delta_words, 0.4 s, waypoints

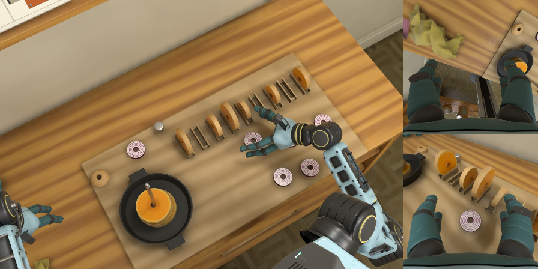R 130 1325 565, -80 53 29, 34 0 94, 112, tips 19 -67 131, 19 66 131, -19 66 131, -19 -66 132. L -400 1115 223, 0 100 0, 62 0 78, 112, tips 19 66 131, 19 -66 131, -19 -66 131, -19 66 131. Base. Camera 1408, -2 92 39, 100 2 0

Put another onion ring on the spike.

R left 1 down 11 near 1 tipaway 0 close 18t500512500i500488500m500488500r500512500 L right 0 tipaway 0 B500500500
